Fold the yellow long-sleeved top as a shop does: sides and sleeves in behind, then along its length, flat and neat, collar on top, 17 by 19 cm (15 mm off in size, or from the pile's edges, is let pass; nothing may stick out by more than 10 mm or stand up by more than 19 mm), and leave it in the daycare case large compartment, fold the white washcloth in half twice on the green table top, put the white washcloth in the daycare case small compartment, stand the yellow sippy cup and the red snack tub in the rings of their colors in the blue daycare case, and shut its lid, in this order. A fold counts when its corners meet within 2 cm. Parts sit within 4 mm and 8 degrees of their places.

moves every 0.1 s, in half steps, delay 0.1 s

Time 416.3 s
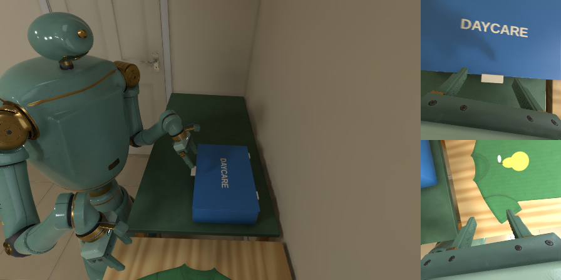C536 R449659330538593501503500400061e376658338 L491667445550586492485499401091e417667479

L523460533498514491504
L524462537498512494500
L523466540498512494500
L523468546498514494500e529494538
L525470549498512494504e526494538
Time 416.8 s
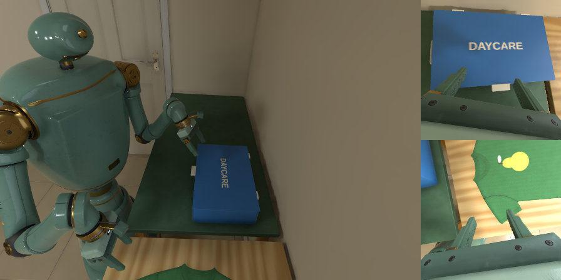C536 R449659330538593501503500400061e376658338 L497658455555582483472499404095e425666487

L523476550498512494500e520494533
L521482547498510494500
L515486536499508496500
L511490524500504497500
L505496514
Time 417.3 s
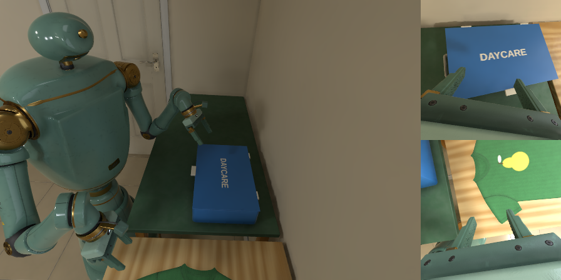C536 R449659330538593501503500400061e376658338 L503652466556579477463499407099e429665493

hold
hold
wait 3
L500500500
L500502500
hold
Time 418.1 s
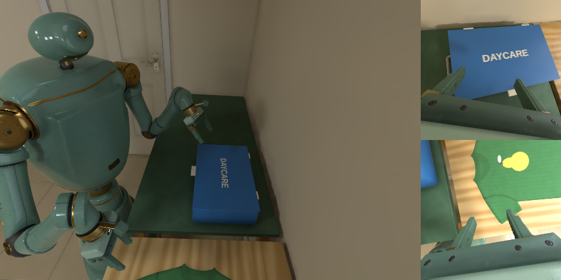C536 R449659330538593501503500400061e376658338 L503652467557579477463499407099e428665492

hold
hold
hold
hold
hold
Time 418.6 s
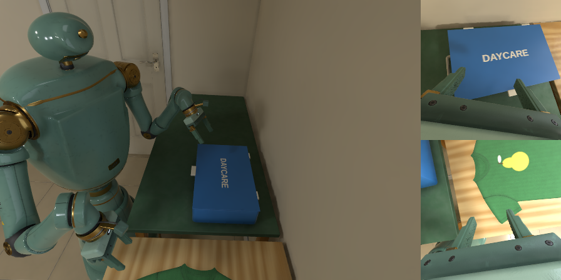C536 R449659330538593501503500400061e376658338 L503652467557579477463499407099e428666492

hold
hold
hold
hold
hold
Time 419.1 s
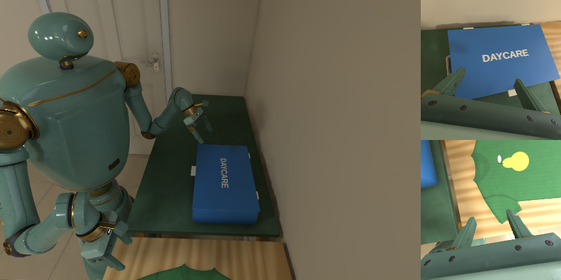C536 R449659330538593501503500400061e376658338 L503652467557579477463499407099e428666492

done
